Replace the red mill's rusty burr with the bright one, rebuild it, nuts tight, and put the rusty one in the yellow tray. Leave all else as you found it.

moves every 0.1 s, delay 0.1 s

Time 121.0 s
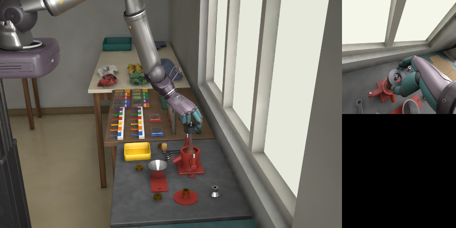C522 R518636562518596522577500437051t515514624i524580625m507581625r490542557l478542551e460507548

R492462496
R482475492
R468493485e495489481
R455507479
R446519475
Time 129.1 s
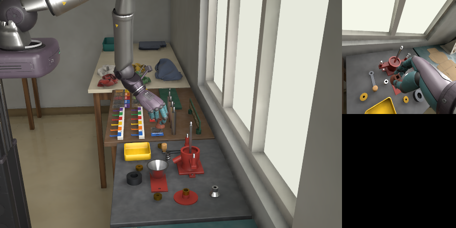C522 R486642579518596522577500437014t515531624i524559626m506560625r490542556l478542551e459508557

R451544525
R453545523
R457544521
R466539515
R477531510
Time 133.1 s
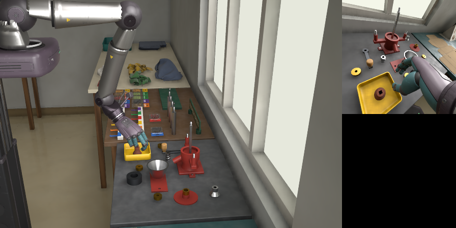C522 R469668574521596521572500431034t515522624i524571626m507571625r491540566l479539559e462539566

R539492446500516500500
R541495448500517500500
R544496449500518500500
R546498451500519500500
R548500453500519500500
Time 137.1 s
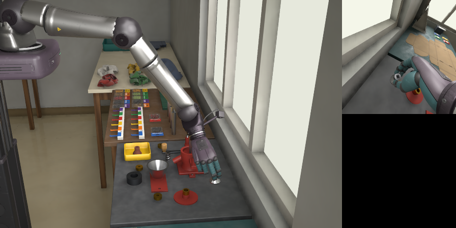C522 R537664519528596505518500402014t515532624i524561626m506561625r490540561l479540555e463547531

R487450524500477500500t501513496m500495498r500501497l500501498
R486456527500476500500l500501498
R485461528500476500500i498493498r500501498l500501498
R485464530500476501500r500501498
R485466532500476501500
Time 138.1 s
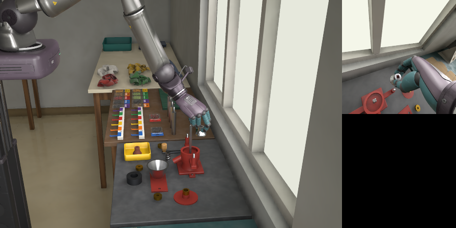C522 R525631546519596522576500436014t514532624i524561625m506561625r490543555l478542551e459505532

R479480548500485500500
R483489538500491500500
R489499525
R494504511
hold
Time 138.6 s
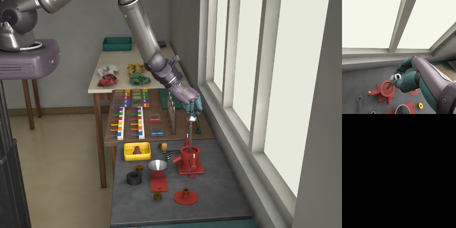C522 R518626562514596524587500450014t514532624i524561625m506561625r490543555l478542551e456498536

hold
hold
R499499499500499500500
R499500500499497500500
R500501500497495500500
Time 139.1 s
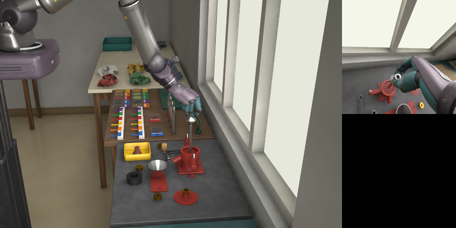C522 R518627562514596525587500450014t514532624i524561625m506561625r490543555l478542551e456499536

R500503499
R499504499498497500500
R499506499
R499506499
R499507499
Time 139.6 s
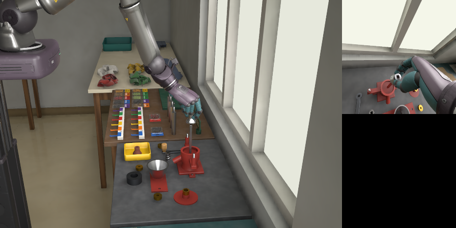C522 R518629562513597522589499455014t514532624i524561625m506561625r490543555l478542551e457500537

R499506500
R499506500
R499506500
R498506499
R498504499
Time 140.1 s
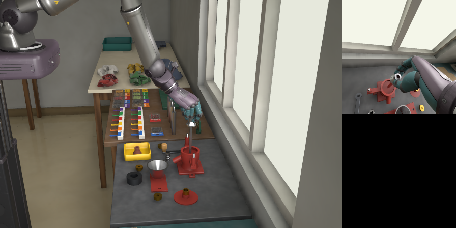C522 R518632562513597522589499455014t514532624i524561625m506561625r490543555l478542551e458503537

hold
hold
hold
R499507500
R499515499501500500500
R499529499
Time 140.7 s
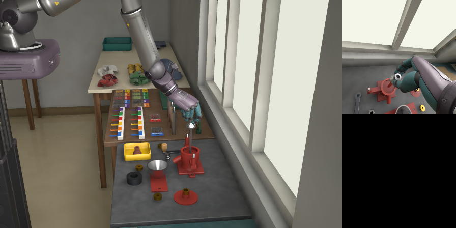C522 R518634562513597522589499455014t514532624i524561625m506561625r490543555l478542551e459504536

R499540499501500499500e511541490
R499548499501500499500
R499550499
R499546499502500499500
R498539499
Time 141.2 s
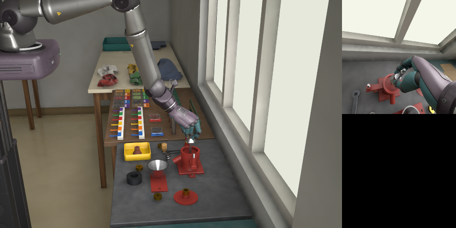C522 R518652562513596524589499455014t514532624i524561625m506561625r490543555l478542551e463520534

R498529499
R499519500t501509497i499494498m500496499
R499510500t500503499i500498499m500499499
Rt500499500i500501500m500501500
Rt500497500i500504500m500503500
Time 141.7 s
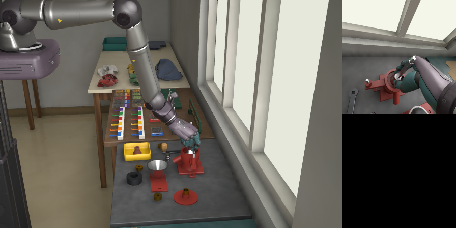C522 R518662562514596525589499455015t514531624i524561625m506561625r490543555l478542551e464532533

R499500499t500495500i500505500m500505500
Rt500491500i500510500m500510500r500498504l501498504
Rt501494500i500507500m500507500r500499503l500499503
Rr500498507l501498506
Rr500499503
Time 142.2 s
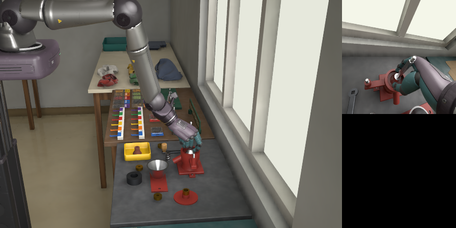C522 R518662562514596525589499455033t515523624i524571625m506571625r490542559l478541553e464532533

R497495498t500489500i500511500m500511500r500497504l500499502
R495487493t500478500i500521500m500522500r500499503l500500502
R490480488r500500504
R482477482500501500500m500512500l501499502
R470481478500502500500l500500502
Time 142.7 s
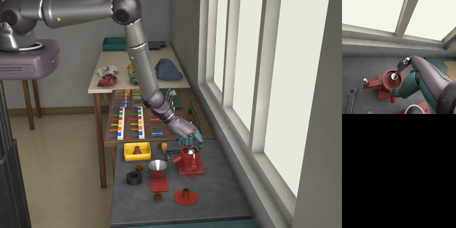C522 R516658560514596525589499455072t515504624i524591625m506591625r490540565l478539558e464529531

R455490474500504500500l500500501
R444501472500506500500l500500501e492500466
R438509472501507500500e493510468
R436516474501508500500e493521469
R437520476501509500500
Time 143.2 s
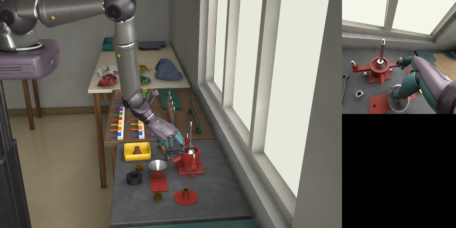C522 R497656549516596524586499448076t515501624i524592625m506593625r490540566l478539560e461525519

R437524477500509500500
R438526478500509500500
R441529480500507501500
R447532483500506501500
R460530489
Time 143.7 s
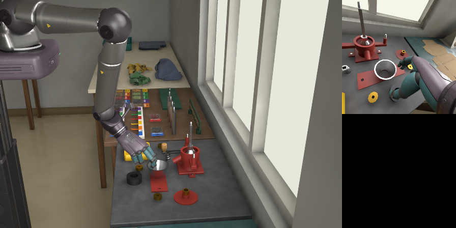C522 R472667539518596522579499439076t515501624i524592625m506593625r490540566l479539560e459538510

R475525494
R489517498
hold
hold
hold
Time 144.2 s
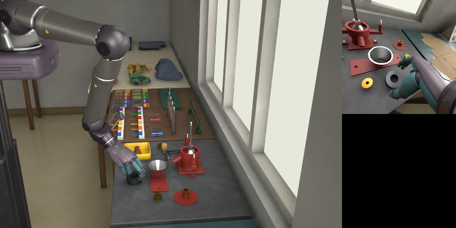C522 R464675537518596522577500437076t515501624i524592625m506593625r490540566l479539560e457550508

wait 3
R499500501
hold
hold
R500504502
R501509503501500500500t500507500i500495500m500495500
R502511504
R502511503i500495500m500495500
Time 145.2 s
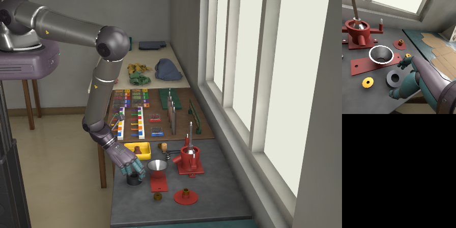C522 R464677538518596522577500437074t515502624i524591625m506592625r490540566l479539560e457551509

Rt500506500i500495500m500495500
Rt500505500i500495500m500495500
Rt500505500i500495500m500495500
R499500500t500505500i500495500m500495500
Rt500505500i500495500m500495500
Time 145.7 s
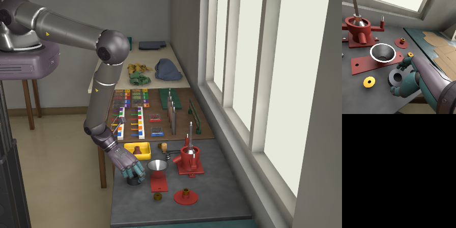C522 R465680538518596523577500437055t515512624i524582625m506583625r490540566l479539560e456554510

Rt500500501i500499500m500499500
Rt500507500i499497500m500497500r500500499l500500499
Rt501514499i499494500m500495499r500500497l501500497
R499494500t501518497i499492499m500492498
R499484500i499492499r500500497l501501497e500488495
R504470501t501518497i499490499m500490498r500500497l501501497
R510455504i499490499
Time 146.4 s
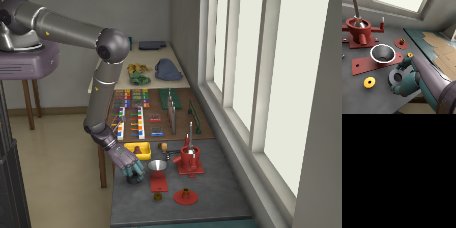C522 R464677539518596523577500437051t515515624i524581625m506581625r490540563l479539556e456553509

R519444508r500500497l500500498
R526439512r499500497l500500498
R532437515
R535438516r500501497l500501498e498434511
R537439517e494436512
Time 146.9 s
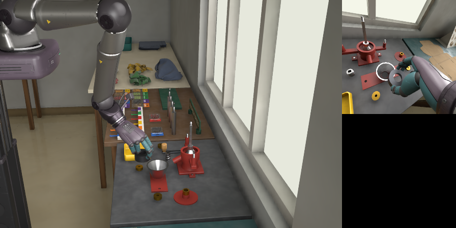C522 R474655543518596523577500437051t515515624i524580625m506581625r490540559l479540553e458531510

R538440518
R540441518
R541442519r499501499l500501499
R543443519
R544444520
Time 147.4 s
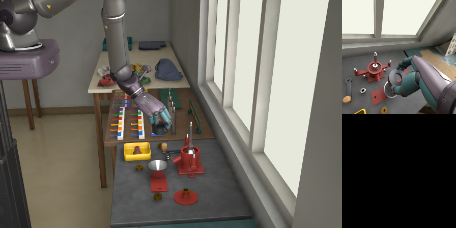C522 R491631550518596522577500437051t515515624i524580625m506581625r490542556l478541551e455505517

R546447521e484458525
R548451522
R547461522
R543477520
R533500515
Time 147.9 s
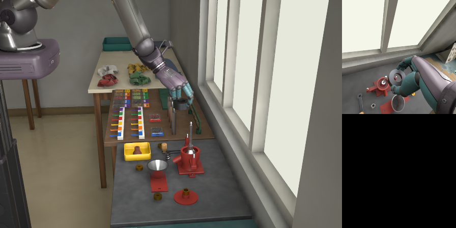C522 R510611559518596523577500437051t515515624i524580625m506581625r490542556l478542551e449487527

R521524509
R510539504
R503542500
R500539499e517537498
R499537499
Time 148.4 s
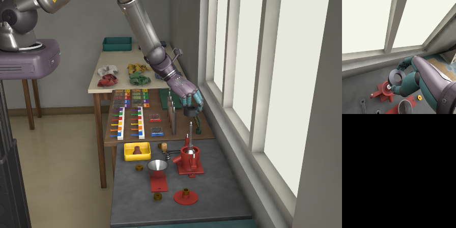C522 R518623563518596523578501437051t515515624i524580625m506581625r490542556l478542551e455497532

R499542499
R499553499
R499558500
R498553500
R498540499
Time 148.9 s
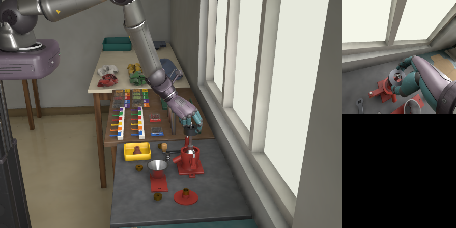C522 R518643563518596523577501437051t515515624i524580625m506581625r490542556l478542551e462514532

R498526499
R499514499
R499506499
hold
hold
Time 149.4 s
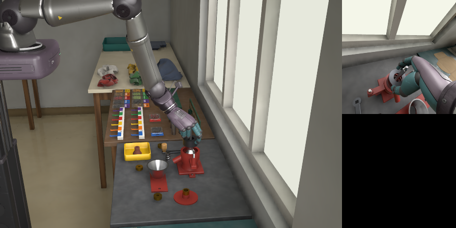C522 R518653563518596523578500437051t515515624i524580625m506581625r490542556l478542551e464525533

hold
hold
hold
hold
R498498499
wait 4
R500499499
R500500499
R500502499
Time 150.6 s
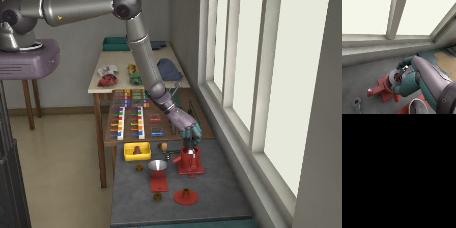C522 R518653563518596523577500437051t515515624i524580625m506581625r490542556l478542551e464525533

R499504500
R499505500
R499506500
R499506499
R499506499
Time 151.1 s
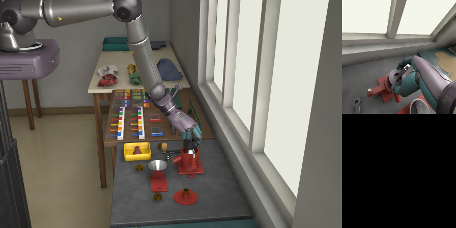C522 R518655563518596523578500437051t515515624i524580625m506581625r490542556l478542551e464527534

R499505499
R499506499
R499506499e501510500
R499506500e500508498
R499505500
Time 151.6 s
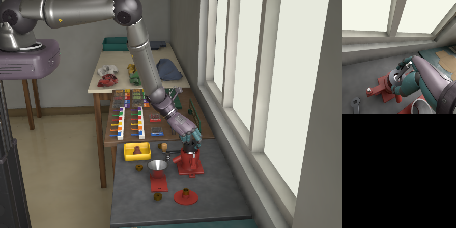C522 R518658563518596523577500437051t515515624i524580625m506581625r490542556l478542551e464530534

R499505499
R499503499
hold
hold
hold
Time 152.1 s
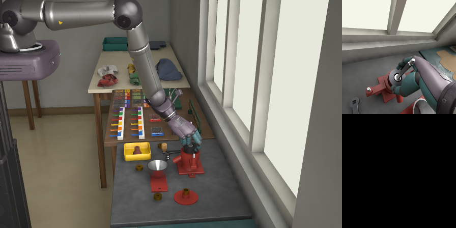C522 R518661563518596523577500437051t515515624i524580625m506581625r490542556l478542551e464533533

R499501500
R499505500t502513498i500493499m500493499r500501500
R499505500t501505500i500498500m500498500
R499503499t500499500i500501500m500501500r500499500
R499501499t500497500i500503500m500503500r500499500
Rt500496500i500505500m500506500
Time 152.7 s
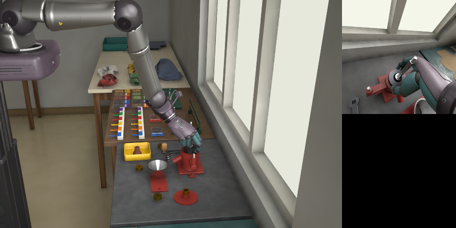C522 R518662563518596523577500437054t515512625i524581625m506582625r490542556l478542551e464534534

Rt500487500i500512500m500514500r500500503l500498504
Rt500489500i500509500m500515500r500499503l500499503
Rt500493500m500513500r500499507l501498506
Rm500501500l501499504
R497494497m500496500l500500503
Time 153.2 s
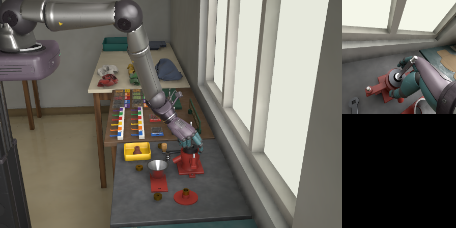C522 R518663563518596523577500437079t515501625i524592625m506598625r490540561l479540556e464535534

R494486494r500500502l500500502
R489476489499499500500t500511500i500488500m500490500r500500503l500500502
R482467486498498501500m500488500
R472466488497494502500t500510500i500488500m500488500
R462472495495489503500t500509500i500488500m500488500
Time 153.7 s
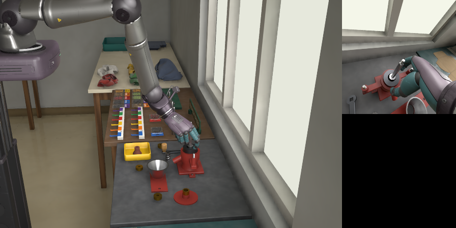C522 R514655559517596522578500438058t515510625i524582625m506585625r490540566l478539559e464528531

R456485504493484503500t500510500i500495500m500489500e497478499
R455498514491481504500t500509500i500495500m500495500e500491508
R461509522491479504500t500503500i500497500m500496500e503503517
R468519527490479504500t500503500m500498500e505512527
R478526531490479504500t500504499i499497499m500497499r500500499
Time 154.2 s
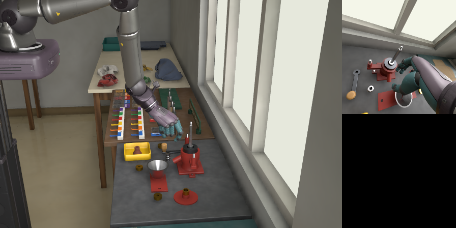C522 R497652563508599514591498458037t515520625i524572626m506573625r490540566l478539559e463519532

R487532534490479504500t500501500i500499500m500500501r500500499
R498537535491480504500t500501500m500499500r500499500
R506540534492483504500i500501500r500500501
R509537527494487503500m500499500
R507530517
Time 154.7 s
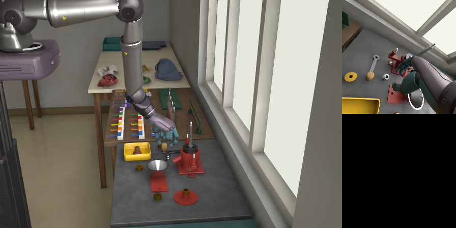C522 R494666576500600502599500485033t515522625i524571625m506571625r490540566l478539559e464529547

R504520508
hold
hold
hold
hold
R499505499
